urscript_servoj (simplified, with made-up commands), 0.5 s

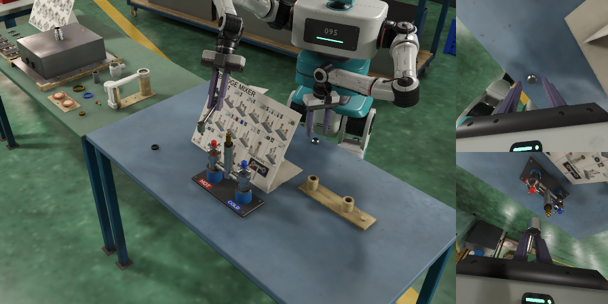R joints 127 29 -125 75 -75 56 34, 684 -210 339, 57 5 -82, -11 99 -1, 17. L joints 80 18 -100 124 -105 85 -33, 275 26 54, 0 0 -100, 63 -78 0, 55. Torso joints 375. Base. Camera 1857 405 1168, -72 -35 -61, -43 90 0
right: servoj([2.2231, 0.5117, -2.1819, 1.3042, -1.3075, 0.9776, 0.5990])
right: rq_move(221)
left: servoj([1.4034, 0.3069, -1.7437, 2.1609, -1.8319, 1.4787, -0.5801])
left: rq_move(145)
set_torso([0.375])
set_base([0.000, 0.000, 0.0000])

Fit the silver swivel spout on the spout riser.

right: servoj([2.0930, 0.2225, -2.1969, 1.0969, -1.4684, 1.1287, 1.1912])
right: rq_move(240)
left: servoj([1.4025, 0.3059, -1.7448, 2.1612, -1.8342, 1.4779, -0.5786])
set_base([0.000, 0.000, -0.0001])
